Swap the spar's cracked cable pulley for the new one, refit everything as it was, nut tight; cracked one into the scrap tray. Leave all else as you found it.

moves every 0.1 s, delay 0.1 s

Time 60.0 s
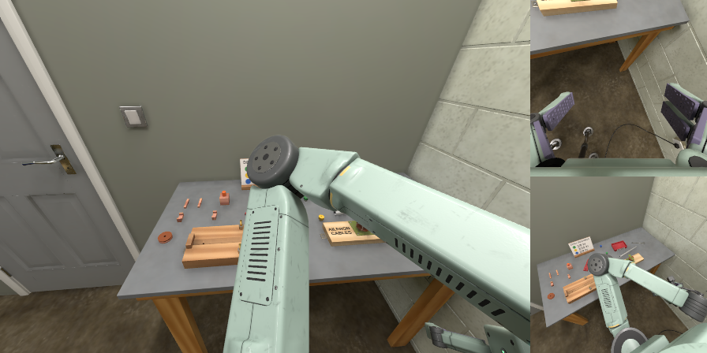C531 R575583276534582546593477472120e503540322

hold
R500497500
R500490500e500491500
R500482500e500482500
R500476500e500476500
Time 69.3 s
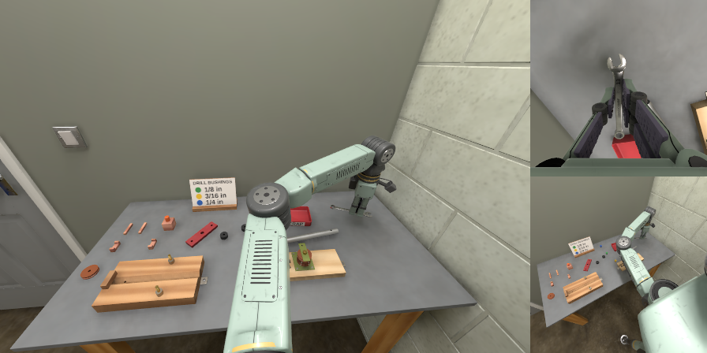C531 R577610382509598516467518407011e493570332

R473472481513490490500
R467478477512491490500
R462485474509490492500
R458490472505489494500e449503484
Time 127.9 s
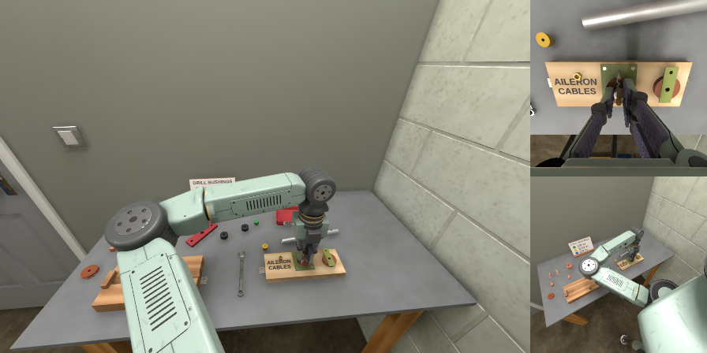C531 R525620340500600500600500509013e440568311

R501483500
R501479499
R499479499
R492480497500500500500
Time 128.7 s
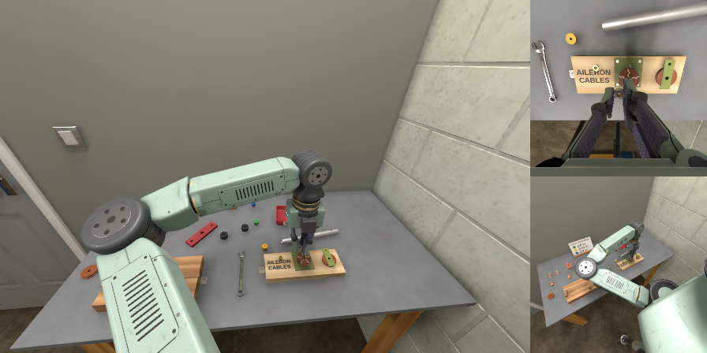C531 R516610337500600500600500509013e431563302

R482534494e484509484
R492532498
R497524500
R499515500
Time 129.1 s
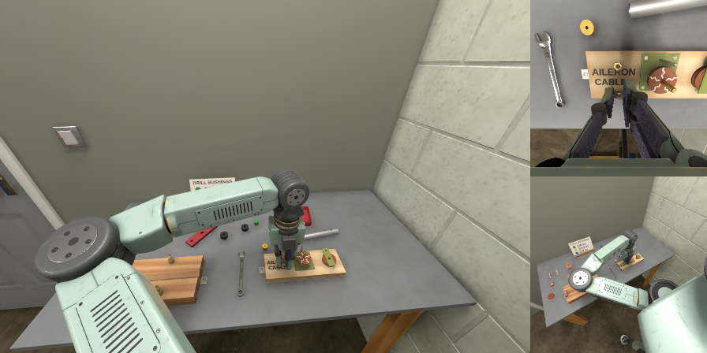C531 R509622334500600500600500509013e426567297

R500511499
R500506500
R500503500
hold
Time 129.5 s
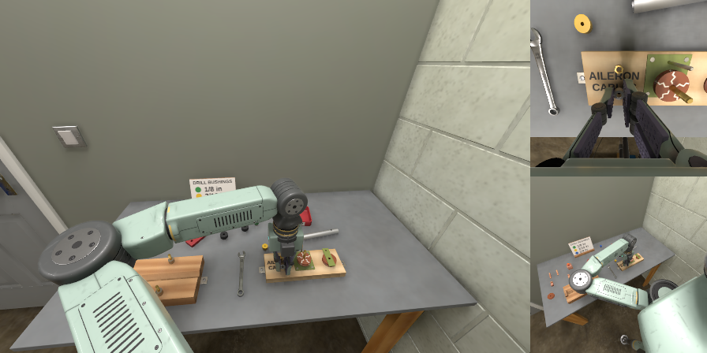C531 R509626334500600500600500509013e426568297

hold
hold
R500500500500500500514
hold
hold
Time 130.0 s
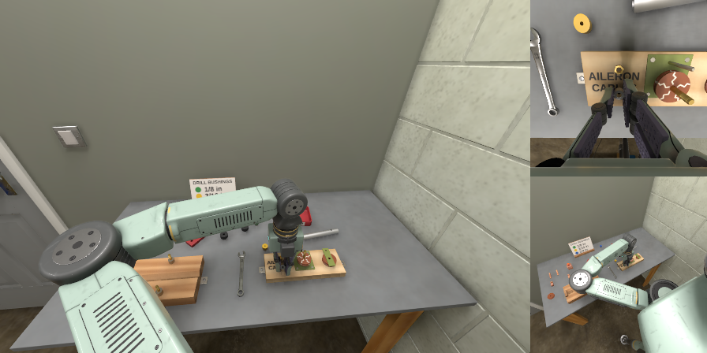C531 R509626334500600500600500509015e426568297

hold
hold
hold
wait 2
R500489500
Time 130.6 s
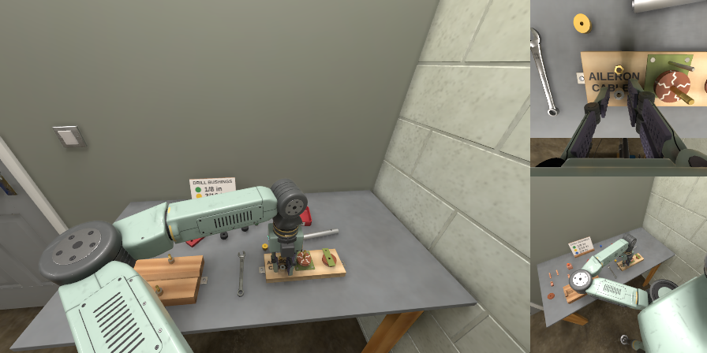C531 R509626334500600500600500509027e426568297

R501478500500500500530
R504466502
R511462504
R525468508
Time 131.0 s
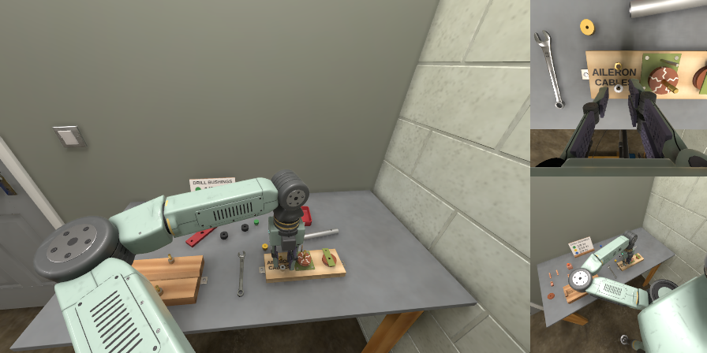C531 R510616335500600500600500509036e428562298

R537481512
R537497512
R526510508
R513516504
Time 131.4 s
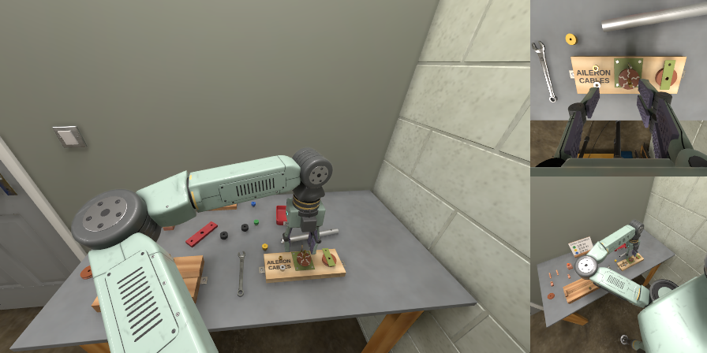C531 R523610339500600500600501509057e439558308

R505518502e502511506
R501519500e498513503
R500519500
R500517500
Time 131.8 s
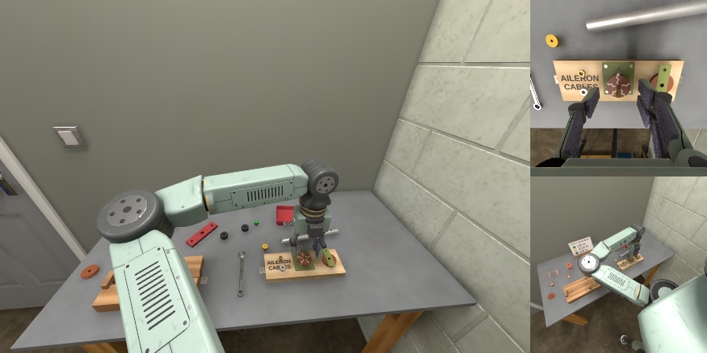C531 R525617340500600500600500509057e440562310

R500515499
R500510499
R499505500
hold
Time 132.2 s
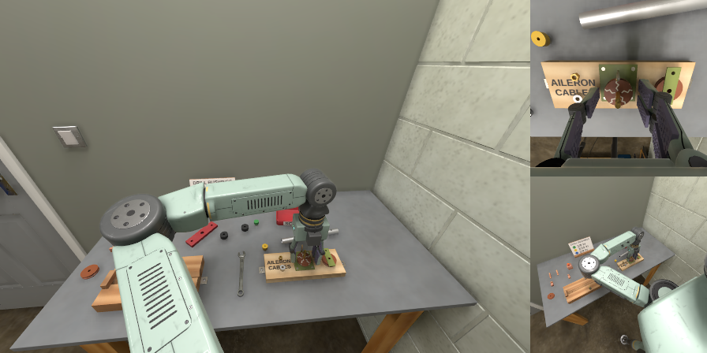C531 R525623340500600500600500509057e440564310

hold
R501500500500500500479
hold
R500500500
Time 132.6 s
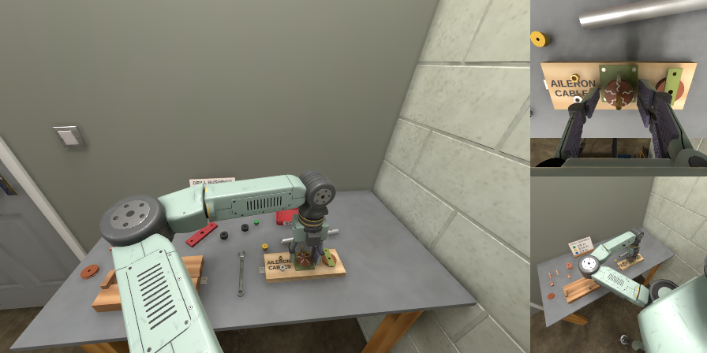C531 R525623340500600500600500509054e440564311

hold
hold
hold
hold
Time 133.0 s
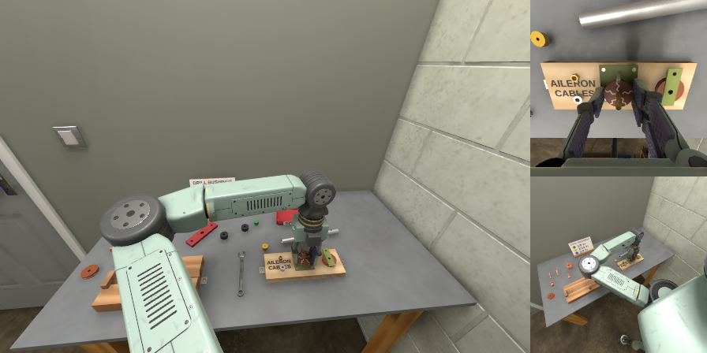C531 R525623340500600500600500509040e440564310

R500500500500500500495
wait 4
R500490500
R500480500
R500474500
